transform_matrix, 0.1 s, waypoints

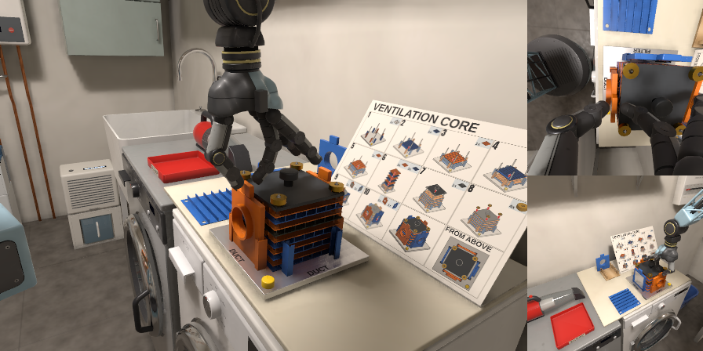R 504 -135 188, 7 -2 -100, 94 -33 7, 18, tips 0 -22 176, 30 125 157, 0 19 178, -30 125 157. Base. Camera 92 -519 402, 71 60 -36, 65 -76 3
matrix: 0.326 0.943 0.067 0.504 0.945 -0.325 -0.024 -0.135 -0.001 0.071 -0.997 0.188; gripper: 0.018; thumb: 0.000 -0.022 0.176; index: 0.030 0.125 0.157; middle: 0.000 0.019 0.178; ring: -0.030 0.125 0.157
base: 0.000 0.000 0.000

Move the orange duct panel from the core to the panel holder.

matrix: 0.321 0.944 0.074 0.505 0.947 -0.321 -0.017 -0.132 0.008 0.076 -0.997 0.172; thumb: 0.000 -0.021 0.176; ring: -0.030 0.126 0.156
